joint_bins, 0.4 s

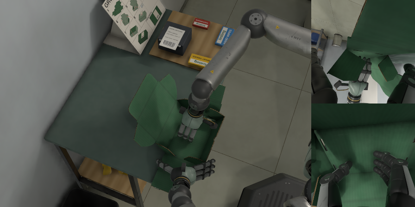R joints 95 11 -112 89 -65 -1 79, 546 -16 822, 12 3 -99, 2 100 4, 52, tips 0 -36 145, 23 33 146, 0 34 146, -23 33 147. L joints 87 60 -122 109 -12 14 -27, 507 128 833, 21 -76 -62, 96 27 -1, 126, tips 0 102 125, 23 -103 129, 0 -103 129, -23 -102 129. Torso joints 699. Base. Camera 284 731 2371, 24 -45 -86, -92 -40 -5

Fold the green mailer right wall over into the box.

128 128 128 128 128 128 128 101 128 128 127 128 129 128 128 128 128 128 128 128 133 96 126 81 122 175 117 255 128 128 128 128 128 128 128 128 128 128 128 128 128 128 128 128
